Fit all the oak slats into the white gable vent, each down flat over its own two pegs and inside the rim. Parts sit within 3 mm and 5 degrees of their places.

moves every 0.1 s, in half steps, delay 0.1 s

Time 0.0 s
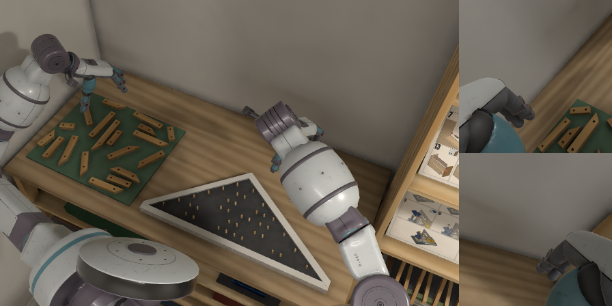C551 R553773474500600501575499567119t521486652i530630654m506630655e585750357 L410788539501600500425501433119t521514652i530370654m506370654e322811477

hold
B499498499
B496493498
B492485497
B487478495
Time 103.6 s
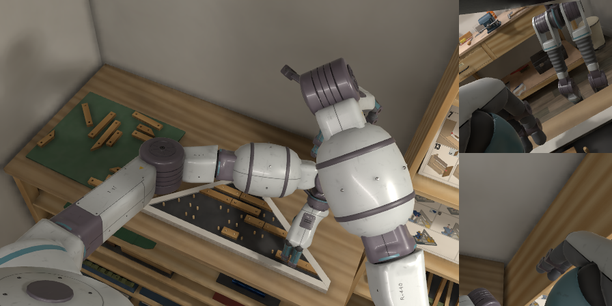C551 R567705433500600501578499562119t521486652i530630654m506630655e579710323 L557827428498600496537505593024t521464653i534419655m509419655e464763453

L413492547498446499500e359502559
L403494552498440499500e339496558
L396496554498436499500e328494546
L396498553500436500500e327492534
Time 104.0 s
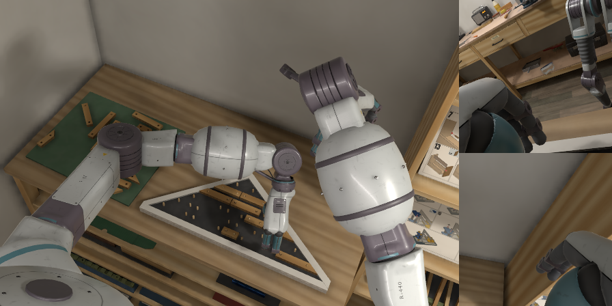C551 R567705433500600501578499563119t521486652i530630654m506630655e579710323 L535825439500600496491504600024t521464653i534419655m509419655e428763467

L398496555501436498500e328482521
L398500553498436499500e331476510
L398500553498436499500e337470499
L398500553500436500500e341464490
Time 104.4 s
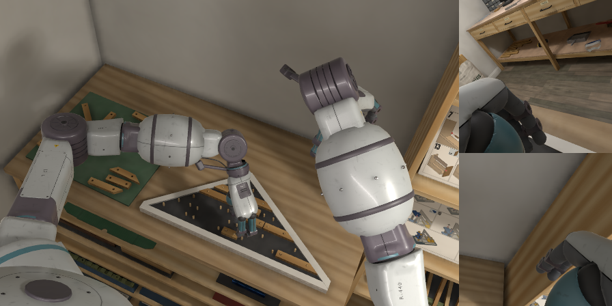C551 R567705433500600501578499562119t521486652i530630654m506630655e578710322 L517824449502600496452504588024t521464653i534419655m509419655e401760469

L398500553500436500500e350458480
L398500553500436500500e357452471
L400496554501436498500e365444463
L399502551500438500500
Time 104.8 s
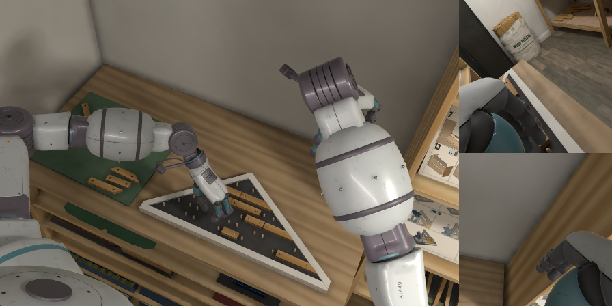C551 R567705433500600501578499563119t521486652i530630654m506630655e578710323 L495824461503600498417504556024t521464653i534419655m509419655e369751465

L401500552502438501500
L401500552502438501500
L400500554500436500500
L400500554500436500500
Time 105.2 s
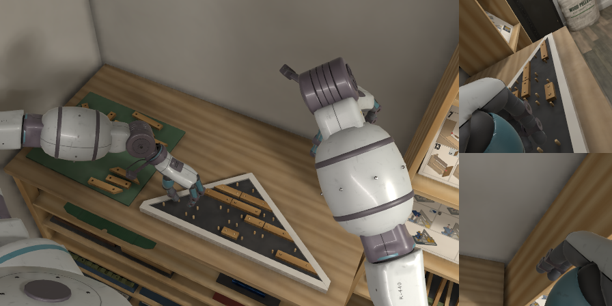C551 R567705433500600501578499562119t521486652i530630654m506630655e578710322 L471824473503600499400503506024t521464653i534419655m509419655e339735452

L401500552502438501500
L401500552502438501500
L401500552500436500500e445454450
L402500554499436502500e447466450
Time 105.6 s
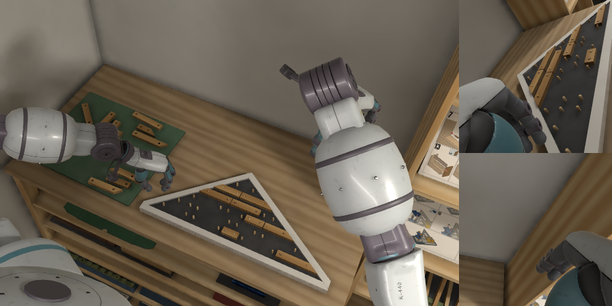C551 R567705433500600501578499562119t521486652i530630654m506630655e578710323 L449824484503600501408503460024t521464653i534419655m509419655e325724441

L403502552501436502500
L402502554501436502500
L400504554501436502500
L400506556501436502500
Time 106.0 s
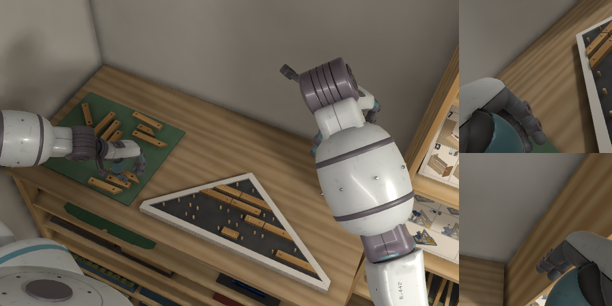C551 R567705433500600501578499562119t521486652i530630654m506630655e579710323 L431825494502600501432502427024t521464653i534419655m509419655e318720434

L400508554501436502500e476500473
L402508554501436502500e481508478
L402508556501434502500e484508483
L402510556499434502500
